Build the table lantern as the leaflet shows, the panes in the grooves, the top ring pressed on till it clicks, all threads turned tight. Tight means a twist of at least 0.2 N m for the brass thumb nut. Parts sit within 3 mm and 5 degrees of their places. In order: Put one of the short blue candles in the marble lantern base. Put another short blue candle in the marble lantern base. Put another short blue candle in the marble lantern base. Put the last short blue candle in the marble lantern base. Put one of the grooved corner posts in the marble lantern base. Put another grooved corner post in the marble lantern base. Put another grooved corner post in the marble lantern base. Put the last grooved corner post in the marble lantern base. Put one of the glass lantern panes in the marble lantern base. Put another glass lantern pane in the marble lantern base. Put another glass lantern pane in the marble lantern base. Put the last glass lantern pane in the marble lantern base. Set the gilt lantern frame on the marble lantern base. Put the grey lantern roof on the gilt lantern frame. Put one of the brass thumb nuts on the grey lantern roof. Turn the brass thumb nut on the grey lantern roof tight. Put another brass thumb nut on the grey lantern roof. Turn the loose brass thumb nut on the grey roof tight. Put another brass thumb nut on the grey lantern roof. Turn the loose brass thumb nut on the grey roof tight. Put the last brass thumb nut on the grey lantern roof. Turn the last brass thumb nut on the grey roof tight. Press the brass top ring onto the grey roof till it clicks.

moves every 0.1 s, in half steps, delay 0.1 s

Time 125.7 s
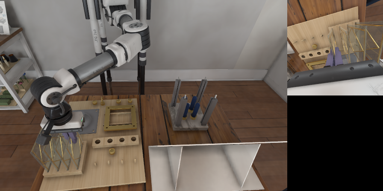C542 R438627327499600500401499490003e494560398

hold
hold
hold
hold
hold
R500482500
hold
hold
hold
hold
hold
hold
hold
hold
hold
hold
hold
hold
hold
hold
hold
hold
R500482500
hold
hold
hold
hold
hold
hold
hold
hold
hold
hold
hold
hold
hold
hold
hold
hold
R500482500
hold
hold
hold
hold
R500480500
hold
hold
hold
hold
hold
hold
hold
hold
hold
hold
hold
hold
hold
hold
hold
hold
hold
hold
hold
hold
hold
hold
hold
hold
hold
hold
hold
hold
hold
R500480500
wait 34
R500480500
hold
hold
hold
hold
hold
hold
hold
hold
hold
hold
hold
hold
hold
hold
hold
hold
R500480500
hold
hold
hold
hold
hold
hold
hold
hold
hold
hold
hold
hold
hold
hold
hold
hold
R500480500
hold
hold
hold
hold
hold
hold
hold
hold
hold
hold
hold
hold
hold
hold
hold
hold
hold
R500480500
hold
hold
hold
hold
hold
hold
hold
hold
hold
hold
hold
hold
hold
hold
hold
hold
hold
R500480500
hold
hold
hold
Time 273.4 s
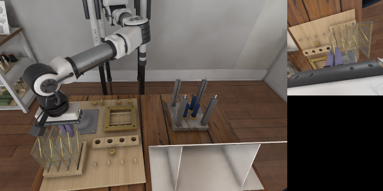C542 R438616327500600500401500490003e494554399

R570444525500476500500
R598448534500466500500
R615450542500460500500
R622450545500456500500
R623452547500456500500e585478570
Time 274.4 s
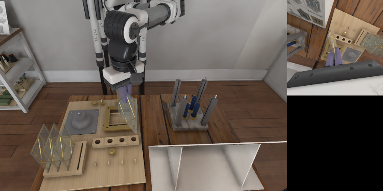C542 R488590345499600499425499434003e529539426

R623452547500456500500
R624452546502456499500
R623452544502456499500
R622452545500456500500
R622454545500456500500
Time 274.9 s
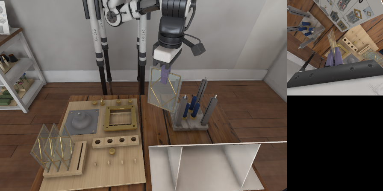C542 R519578356500600500456499410003e538532444

R623456547500456500500
R620460546500458500500
R609470541502462499500
R591484533502468499500
R560510522500478500500
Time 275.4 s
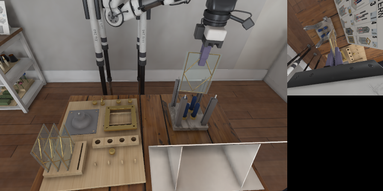C542 R550568367499600499491499400003e541528456

R533532512500488500500
R512530504
hold
hold
hold
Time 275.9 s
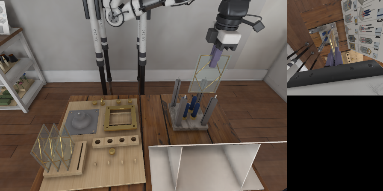C542 R559572370499600499502499400003e543530458

R500500500
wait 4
R500516500499498498500
R500534500
R503542501499498498500
R502538499
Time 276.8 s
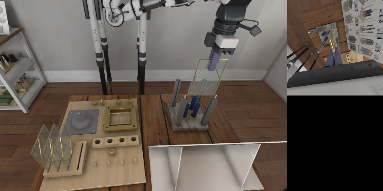C542 R559577370500600499503499400003e544531459

R500532500
R498526501
R500514500
hold
R500498500
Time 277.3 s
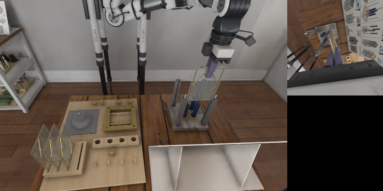C542 R559583370500600499504499400003e545535460

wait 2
R500526500
R500556500
R500586500
R500598500
R500606500
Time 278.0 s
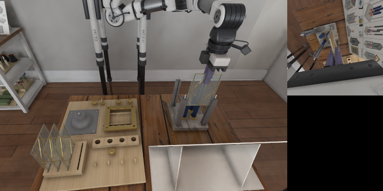C542 R559593370500600499503499400003e547539460

R500606500e513556502
R500598500e510554501
R500584500
R498558501
R498536501
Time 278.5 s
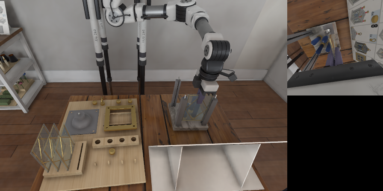C542 R559619370500600499504499400003e550552460

R500516500
hold
hold
R497504499499500498517
hold
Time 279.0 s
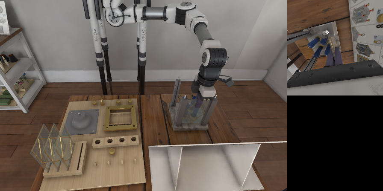C542 R559623370500600499504499400003e550554460

hold
R500504500
hold
hold
hold
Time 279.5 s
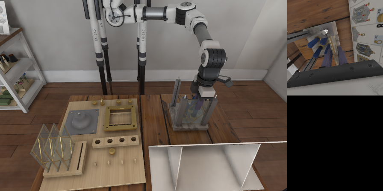C542 R559624370501600498504498400020e550554460

hold
R500474500
R499444498500500500503
R496418498
R488410496500504500500
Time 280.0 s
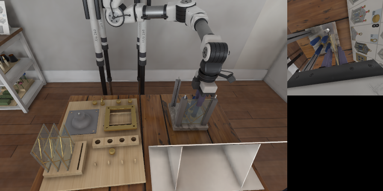C542 R559617370501600498504498400020e550551461

R458420486501514502500
R426442475503526501503
R397470462502534499500
R382490457500540500500
R373502454500542500500
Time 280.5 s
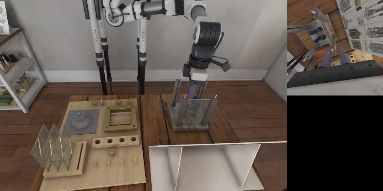C542 R542602364501600499485499401023e547543457

R371508455500544500500
R371510455500542500500
R372512456501542502500
R372512456500542500500e464516426
R372514456500542500500
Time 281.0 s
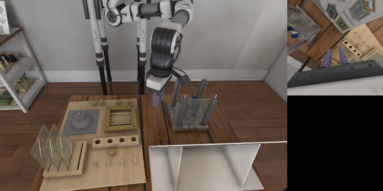C542 R509604354500600499449499414023e540543441

R373512454500542500500
R373512454501542502500
R372512456500544500500
R372514456500542500500
R372514456498542501500
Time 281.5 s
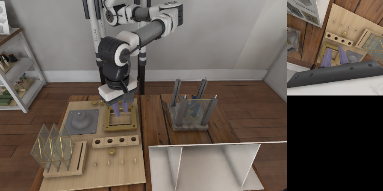C542 R477607343500600499421500439023e527546421

R374512455498542501500
R372512456500542500500
R372512456500542500500
R379514459500540500500
R393512463500536500500
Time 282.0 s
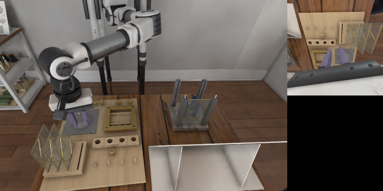C542 R444610332500600500404500472023e504550404

R421512471498526501500
R449510482498516501500
R478506490498508501500
hold
R499500498
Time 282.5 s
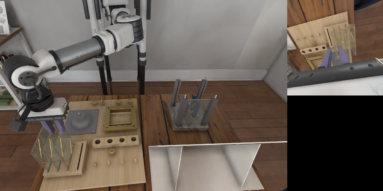C542 R429612327500600499401500489023e487553397

hold
hold
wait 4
R501520497
R502538496501502502500
R501556497
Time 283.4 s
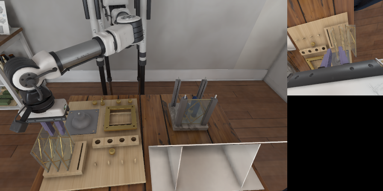C542 R429615326500600499401499489023e487553397

R502556499
R500554500
R500542500
R500526500
hold
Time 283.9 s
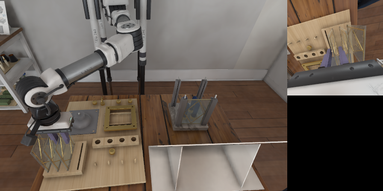C542 R429627326499600500401499490023e487560396

hold
R500498500499500498477
hold
R500500500500500500500
R500500500
hold
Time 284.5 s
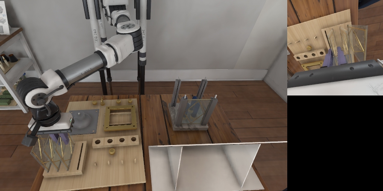C542 R429628326499600499401499490008e487560396

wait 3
R500494500
R500490500
R500486500
R500484500
hold
hold
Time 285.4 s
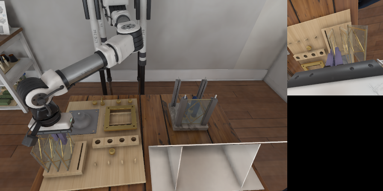C542 R429628326499600499401499490003e487560396

hold
hold
hold
hold
hold
R500482500
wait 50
R500482500
hold
hold
hold
hold
hold
hold
hold
hold
hold
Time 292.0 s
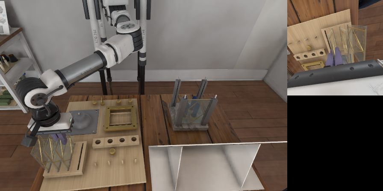C542 R429627326500600499401500489003e487560396

hold
hold
hold
hold
hold
hold
hold
hold
hold
hold
hold
R499482503
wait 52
R499482503
hold
hold
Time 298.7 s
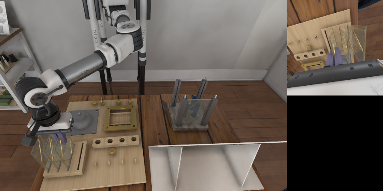C542 R429627326500600499401500489003e487560396

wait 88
R501482502
hold
hold
hold
hold
hold
hold
hold
hold
hold
hold
hold
hold
hold
hold
hold
hold
hold
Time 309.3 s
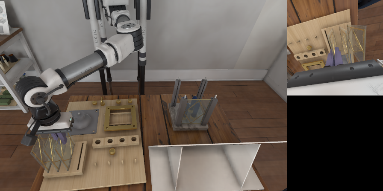C542 R429626326499600499401499490003e487560396

hold
hold
hold
hold
hold
hold
hold
hold
hold
hold
hold
hold
hold
hold
hold
hold
hold
hold
hold
hold
hold
hold
hold
hold
hold
hold
hold
hold
hold
hold
hold
hold
hold
hold
hold
hold
hold
hold
hold
hold
hold
hold
hold
hold
R499482503
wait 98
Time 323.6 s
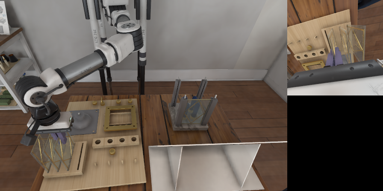C542 R429626326499600499401499490003e487559396

hold
hold
hold
hold
hold
hold
hold
hold
hold
hold
hold
hold
hold
hold
R499482503
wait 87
R501484502
hold
hold
hold
hold
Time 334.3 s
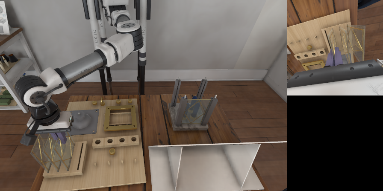C542 R429626326499600499401499490003e487559396

hold
hold
hold
hold
hold
hold
hold
hold
hold
hold
hold
hold
hold
hold
hold
hold
R499482503
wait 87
R501482502
hold
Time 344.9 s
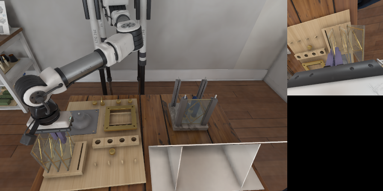C542 R429625326499600499401499490003e487559396

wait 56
R499484503
hold
hold
hold
hold
hold
hold
hold
hold
hold
hold
hold
hold
hold
hold
hold
hold
hold
hold
hold
hold
hold
hold
hold
hold
hold
hold
hold
hold
hold
hold
hold
hold
hold
hold
hold
hold
hold
R499484503
hold
hold
hold
hold
hold
hold
hold
hold
hold
hold
hold
hold
hold
hold
hold
hold
hold
hold
hold
hold
hold
hold
hold
R501482502
hold
hold
hold
hold
hold
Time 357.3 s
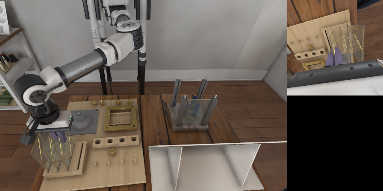C542 R429625326499600499401499490003e487559396

hold
hold
hold
hold
hold
hold
hold
hold
hold
hold
hold
hold
hold
hold
hold
hold
hold
hold
hold
hold
hold
hold
hold
hold
hold
R499484503
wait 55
R499484503
hold
hold
hold
hold
hold
hold
hold
hold
hold
hold
hold
hold
hold
hold
hold
hold
hold
hold
hold
hold
hold
hold
hold
hold
hold
hold
hold
hold
hold
R501482502
hold
hold
hold
hold
hold
hold
hold
hold
hold
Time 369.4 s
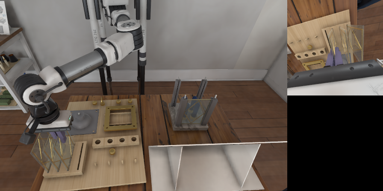C542 R429624326499600499401499490003e487559396

hold
hold
hold
hold
hold
hold
hold
hold
hold
hold
hold
hold
hold
hold
hold
hold
hold
hold
hold
hold
hold
hold
hold
hold
hold
hold
hold
hold
hold
R499484503
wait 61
R499484503
hold
hold
hold
hold
hold
hold
hold
hold
hold
hold
hold
hold
hold
hold
hold
hold
hold
hold
hold
hold
hold
R501482502
hold
hold
hold
hold
hold
hold
hold
hold
hold
hold
hold
hold
hold
hold
hold
hold
hold
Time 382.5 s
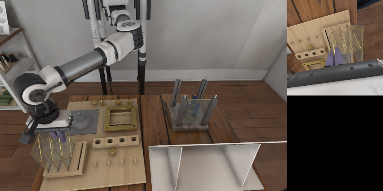C542 R429624326499600499401499490003e487558396

hold
hold
hold
hold
hold
hold
hold
hold
hold
hold
hold
hold
hold
hold
hold
hold
hold
hold
hold
hold
hold
hold
hold
hold
hold
hold
R499484503
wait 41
R499482503
hold
hold
hold
hold
hold
hold
hold
hold
hold
hold
hold
hold
hold
hold
hold
hold
hold
hold
hold
hold
hold
hold
hold
hold
hold
hold
hold
hold
hold
hold
hold
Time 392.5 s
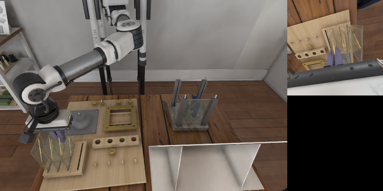C542 R429624326499600499401499490003e487558396

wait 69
R501484502
hold
hold
hold
hold
hold
hold
hold
hold
hold
hold
hold
hold
hold
hold
hold
hold
hold
hold
hold
hold
hold
hold
hold
hold
R499482503
hold
hold
hold
hold
hold
hold
hold
hold
hold
hold
hold
R501486502
hold
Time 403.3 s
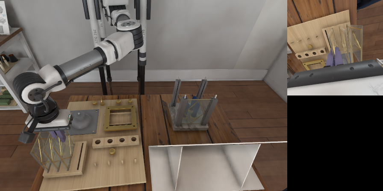C542 R429623326499600499401499490003e487558396

hold
R499484503
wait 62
R499482503
hold
hold
R501484502
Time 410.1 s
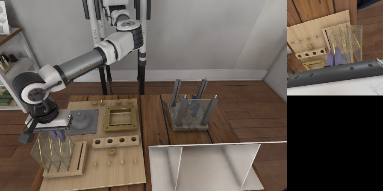C542 R429623326499600499401499490003e487558396

hold
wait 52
R499482503
hold
hold
hold
